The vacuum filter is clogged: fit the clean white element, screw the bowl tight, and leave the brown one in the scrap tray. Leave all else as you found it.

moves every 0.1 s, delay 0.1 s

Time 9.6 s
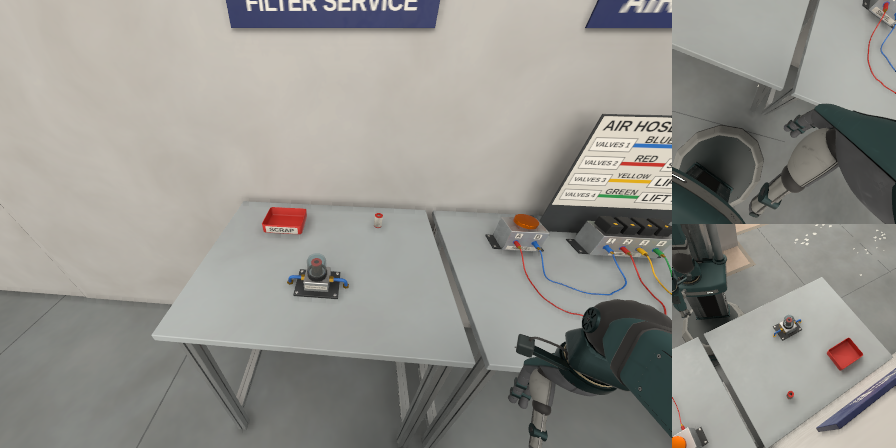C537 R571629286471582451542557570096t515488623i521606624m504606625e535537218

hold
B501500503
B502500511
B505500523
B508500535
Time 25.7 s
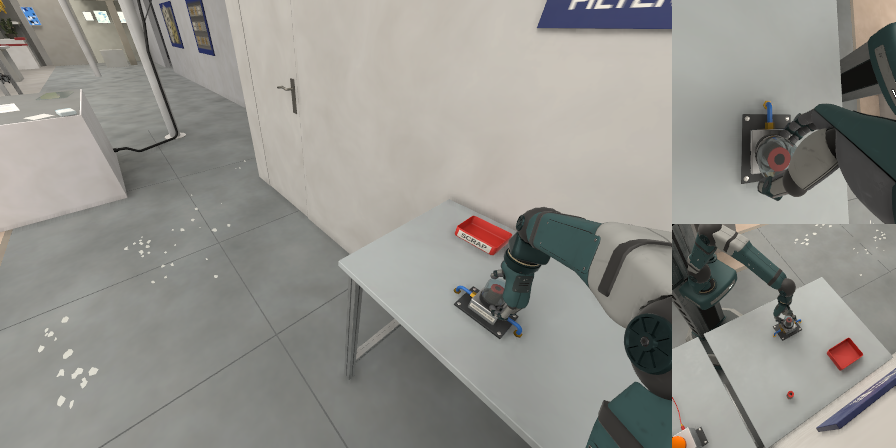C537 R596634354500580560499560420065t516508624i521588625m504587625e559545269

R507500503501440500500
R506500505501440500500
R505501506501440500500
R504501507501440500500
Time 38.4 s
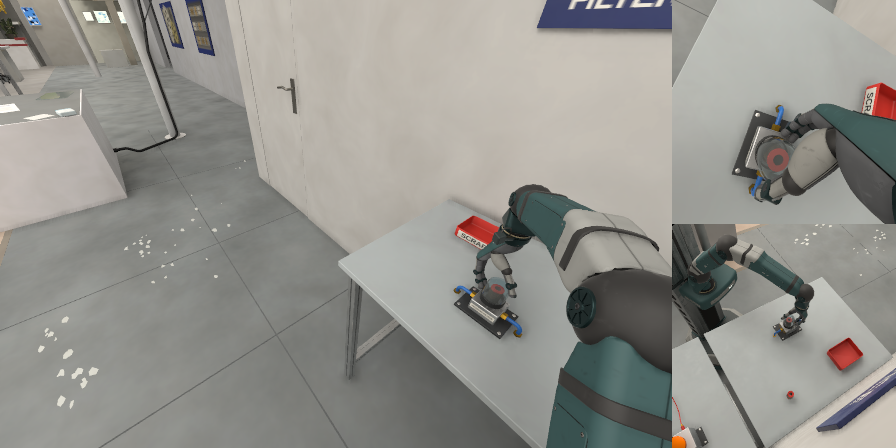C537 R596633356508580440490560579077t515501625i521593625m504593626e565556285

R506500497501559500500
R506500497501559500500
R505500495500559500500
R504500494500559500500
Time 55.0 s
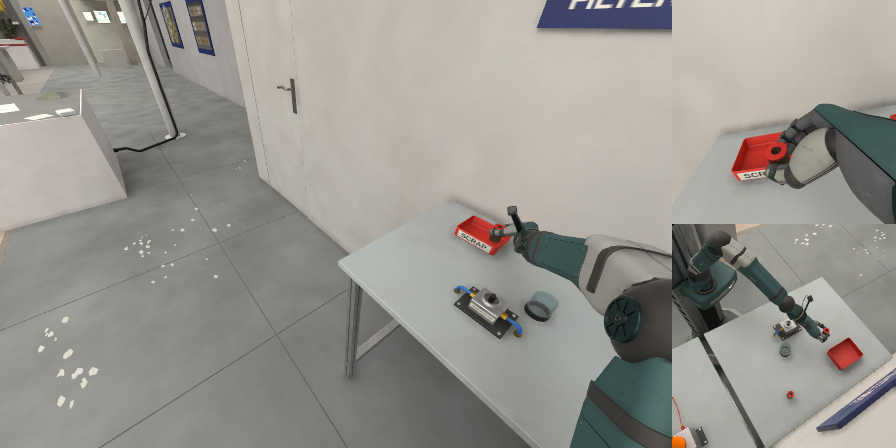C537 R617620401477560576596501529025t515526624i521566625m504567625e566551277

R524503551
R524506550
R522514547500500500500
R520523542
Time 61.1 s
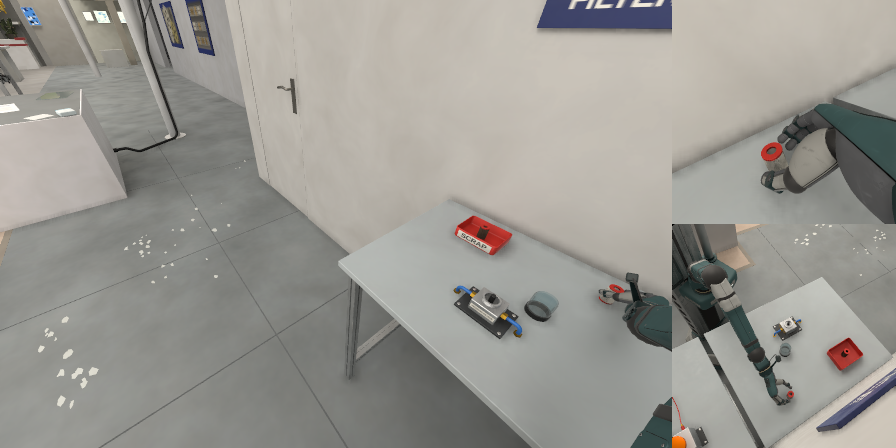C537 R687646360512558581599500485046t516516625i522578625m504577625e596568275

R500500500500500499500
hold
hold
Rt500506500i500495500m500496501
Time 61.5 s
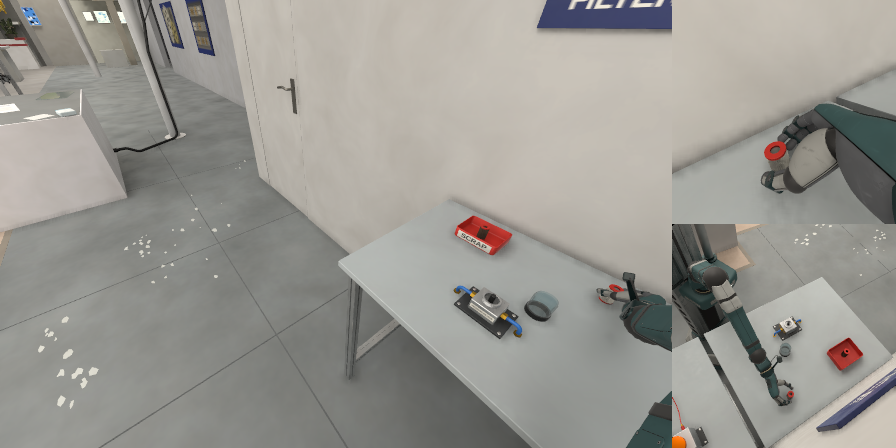C537 R687647361512557581599500486046t516516625i522578625m504577625e596568275

hold
Rt500506500i500495500m500495500
Rt499505500i500495500m500494500
Rt499505500i500495500m500494500
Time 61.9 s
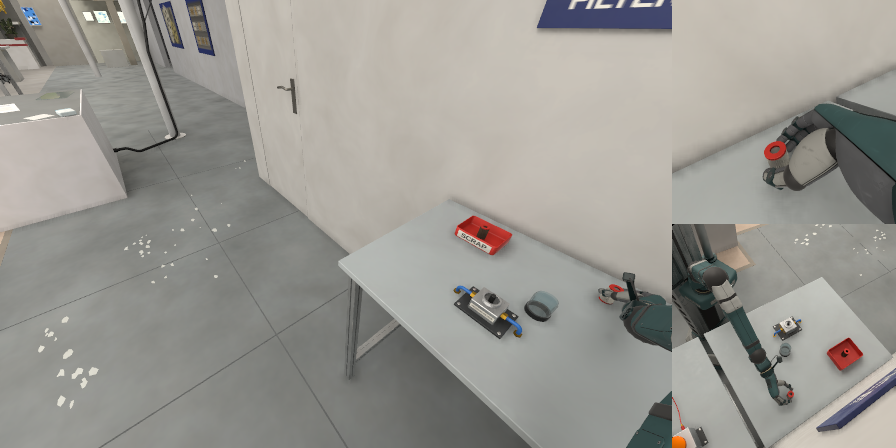C537 R687647361512557581599500486037t516521625i521573625m504573626e596568275

Rt500505500i500495500m500495500
Rt500505500i500495500m500494500
Rt500501500i500495500m500499500
Rt500504499i500498499m500499499
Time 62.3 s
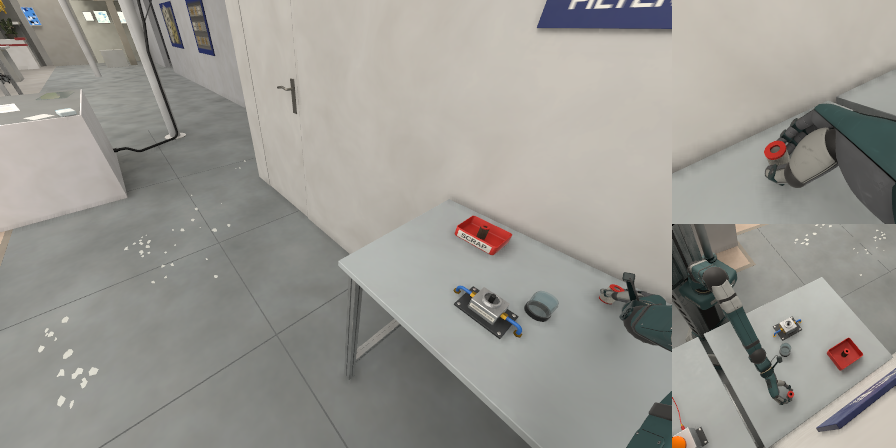C537 R687647361512557581599500486027t515525625i522567626m504567626e596568275

Rt501508498i499497499m500498499
R499497500t501512497i499496499m500497499
R500484500i499495499
R499468500i500493498m500495498
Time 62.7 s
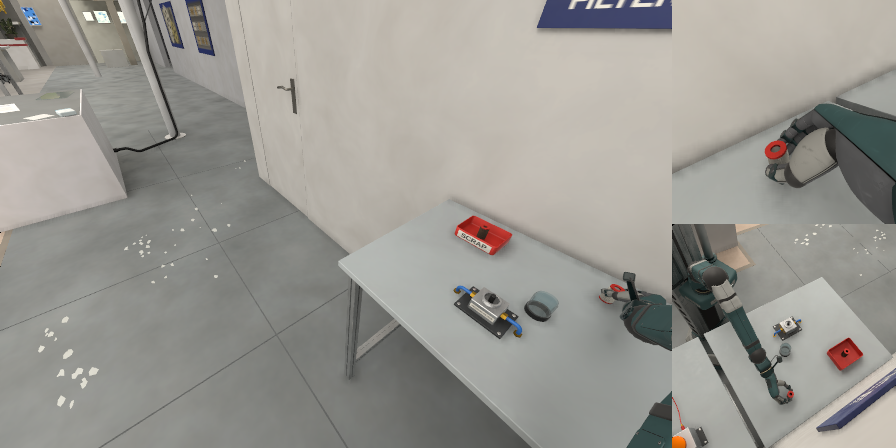C537 R687646361512558581599500486025t515527624i521567626m504567626e596568275

R495454499500500500500
R488451499499499500500
R473459498499497500500
R458472497499496500500
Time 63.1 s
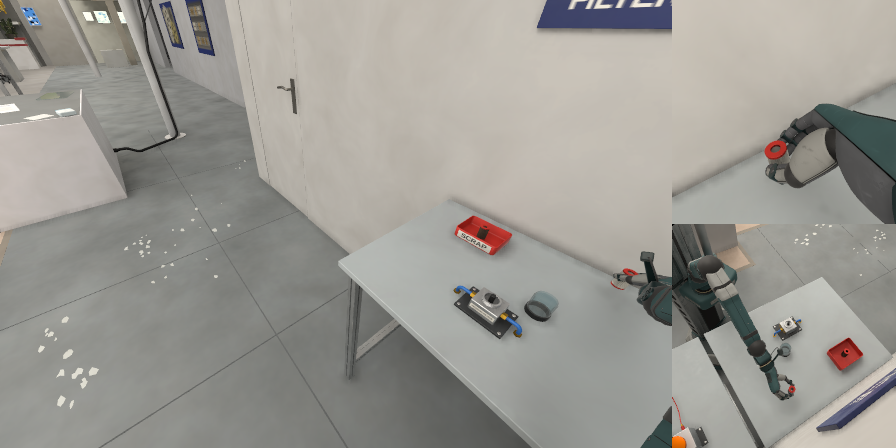C537 R684628360511558581599500487025t515527624i521567625m504567625e590560271

R449485496499495500500
R445494495499494500500
R443499496499494501500
R442500496499493501500
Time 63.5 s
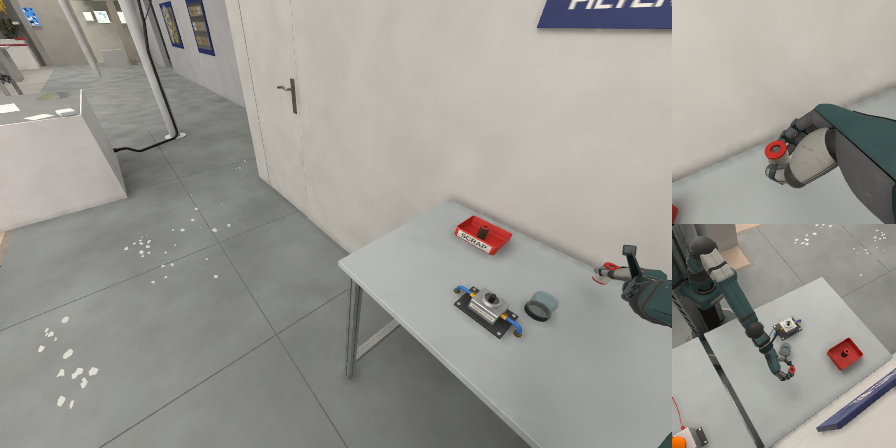C537 R663623358505559581600499494025t515527624i521567625m504567625e578550265

R442500496499493500500
R442500497499492500500
R442500497498492501500
R442499497498492501500
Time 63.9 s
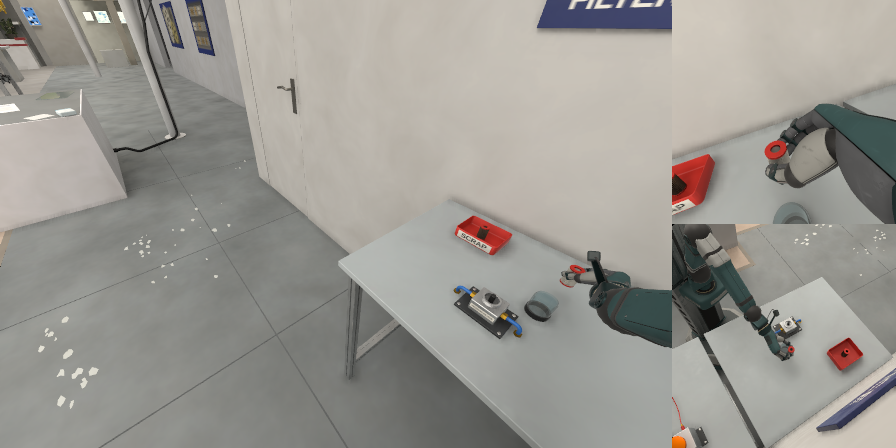C537 R640622357497560580600499504025t515527624i521567625m504567625e567543259

R442499497499491500500
R442500497499491500500
R443500497499490500500
R445500497499490500500
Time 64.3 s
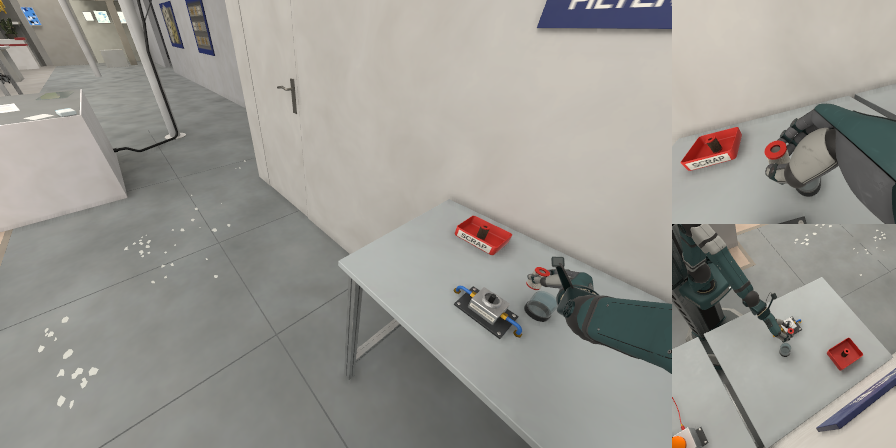C537 R617622355488561578599500516025t515527624i521567625m504567625e557538251

R452502498499491500500
R463506499499493501500
R476513500
R485517500500497501500
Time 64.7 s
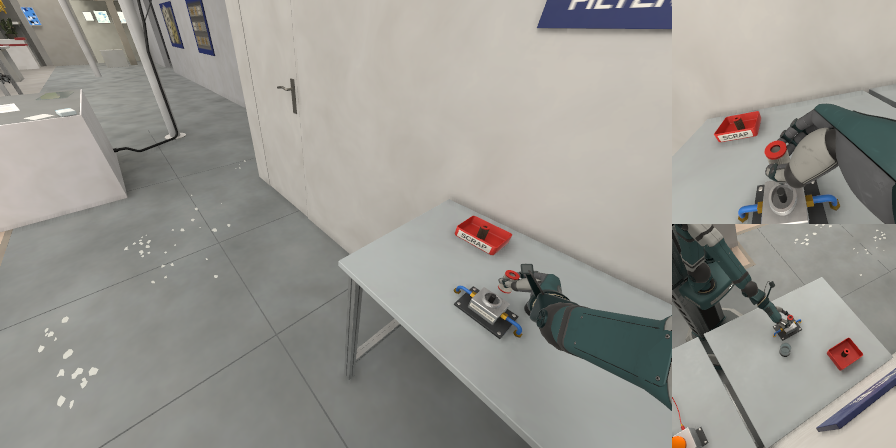C537 R600623354480562576597500526025t515527624i521567625m504567625e551537246

R492512501
R497505501500499500500
hold
Rt499510498m501496499
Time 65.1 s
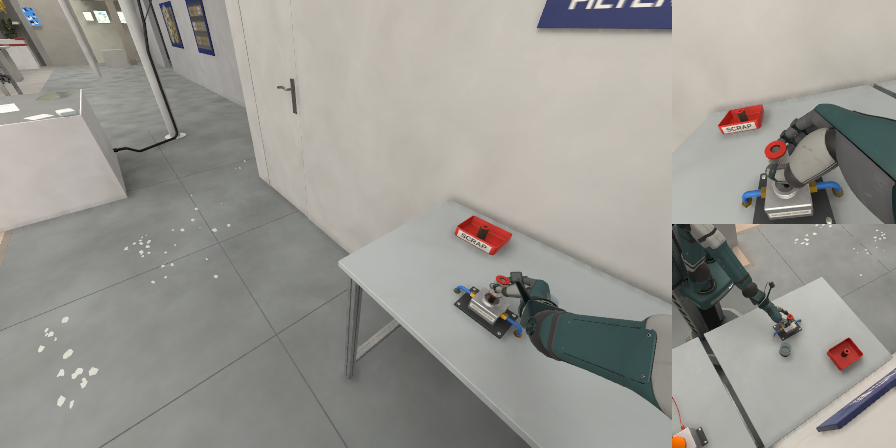C537 R597628354478562576596500528025t515527624i521567625m504567625e552537248

R500501500
R499505500
R499510500
R499513500
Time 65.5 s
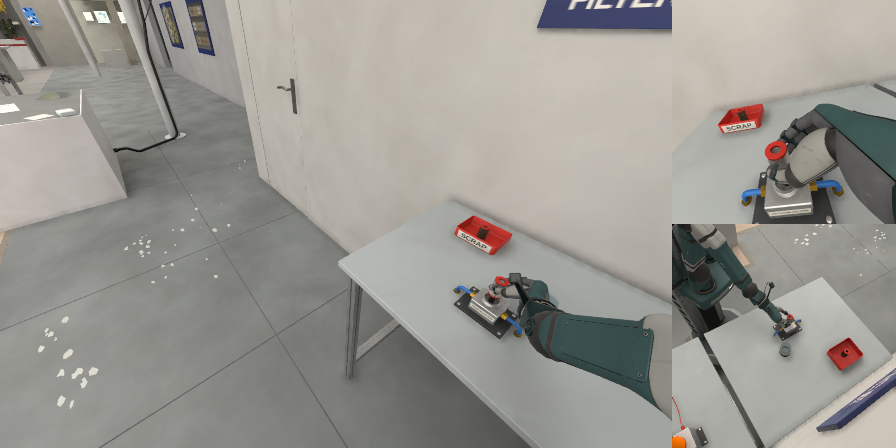C537 R597629354478562576596500528025t514527625i521566625m504567625e552537248

R500514499
R500514500
R500513500t502510498
R500508500
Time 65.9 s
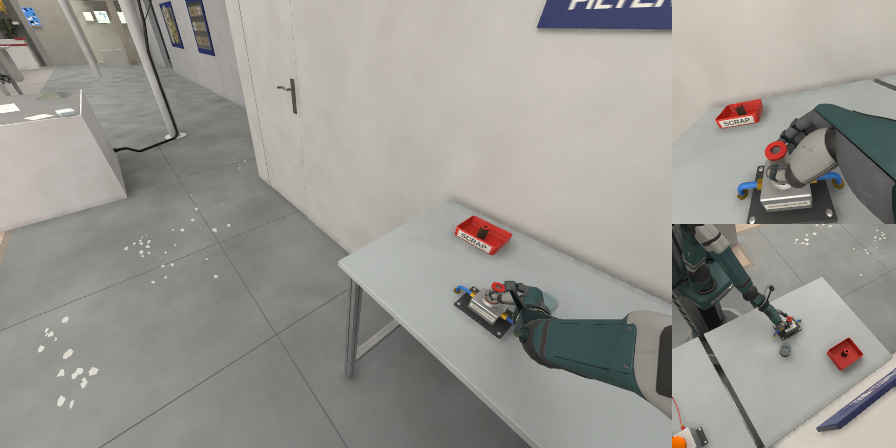C537 R597635354478562576596500528025t514527625i521566625m504567625e554538252

hold
hold
hold
Rt500505499i500497500m500498500
Rt499500500i500499500m500500501
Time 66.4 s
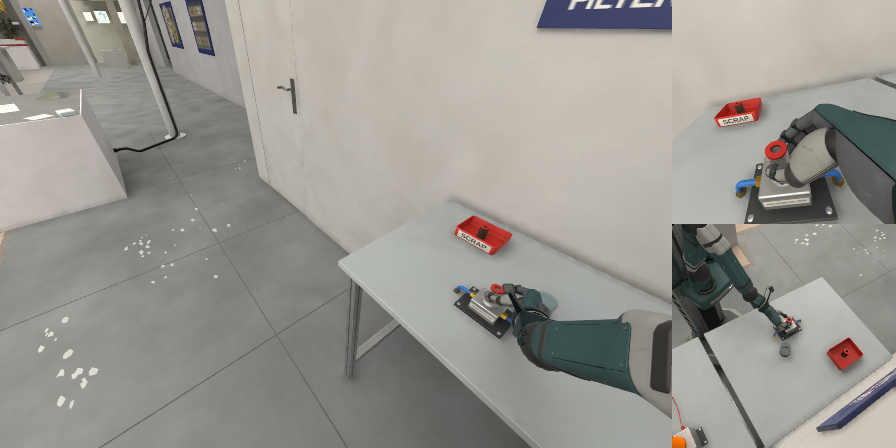C537 R597636354478562576596500528025t515527625i521566625m504567625e555539254

R500499501t500498500i500502500m500502500
R501497500t500496500i500504500m500504500
R502487495500501500500t500489500i500511500m500510499
R504476488500502500500t500478499i500522500m500521499
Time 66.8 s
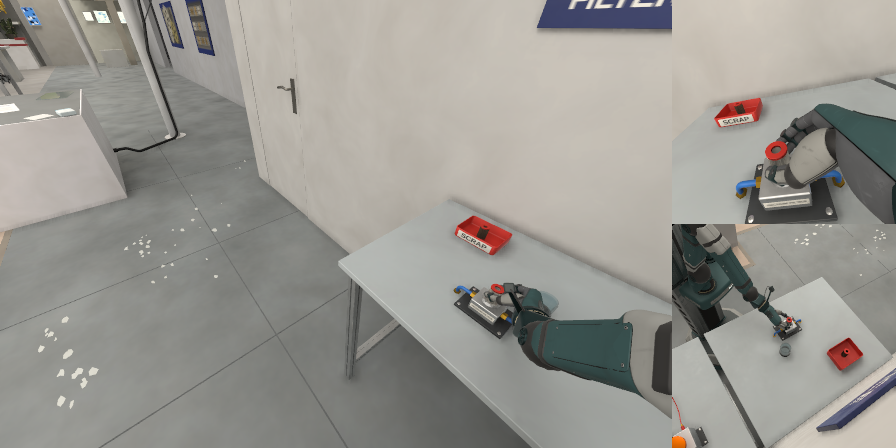C537 R597635354478562576596500528031t515524625i522570625m504570626e554538253

R512469481500504500500t500482500i500517500
R521471477501507500500m500511500
R531486477501509500500
R539502478501511500500
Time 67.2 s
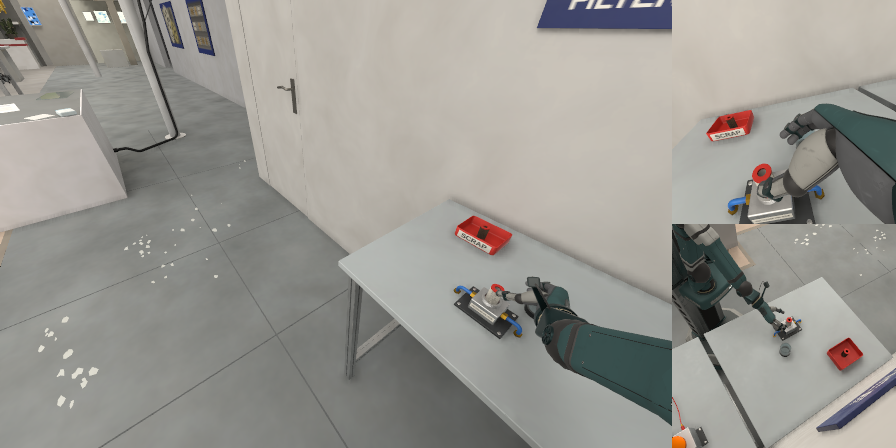C537 R603623346484561578598500521070t515504625i522588626m504589625e549536242

R543513480501511500500
R544517480502511500500
R543519481502511500500
R541519482502510500500
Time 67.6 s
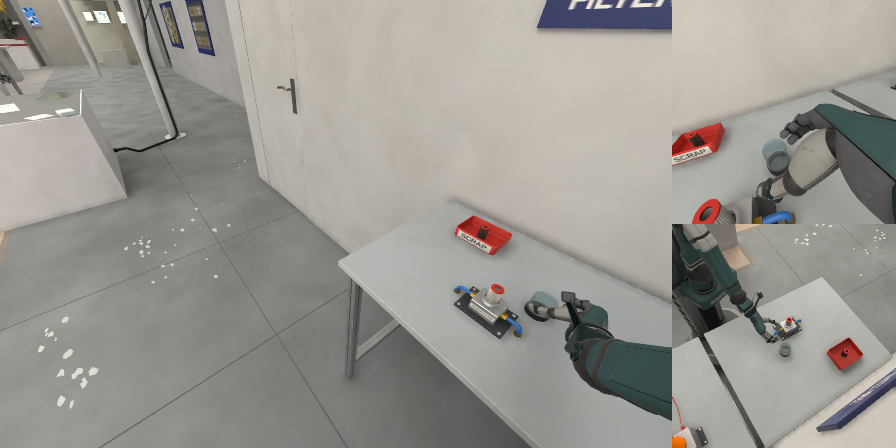C537 R619628338495559580600500506070t515504625i522589626m504590626e553536244

R534515485502508500500
R524510488501506500500
R514505493
hold
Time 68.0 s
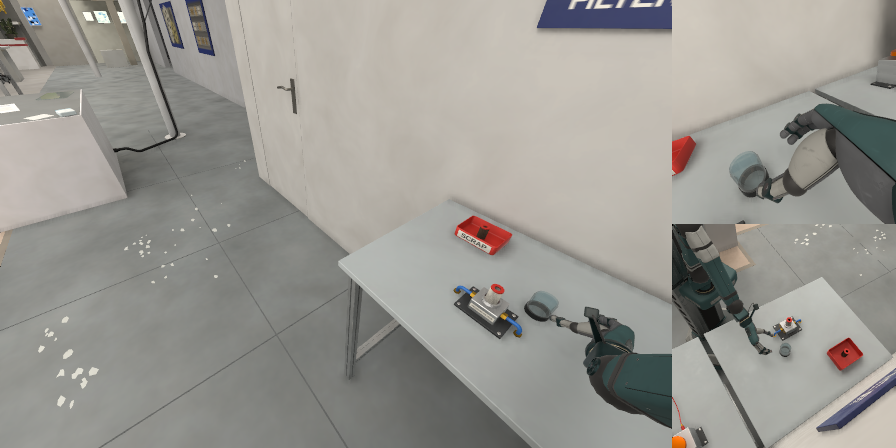C537 R631634333504558582600500495070t515504625i522589626m504590626e560538249

hold
hold
R500506509500499500500
R499512519500497500500
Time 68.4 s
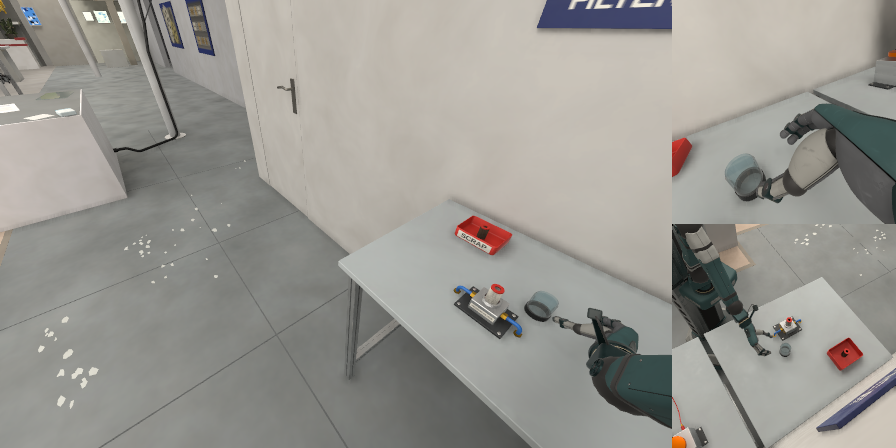C537 R632634332504558581600500495070t515504625i522589626m504590626e561539249

R499517526500496500500
R499517527500496500500
R498517528500496500500
R498517528500496500500
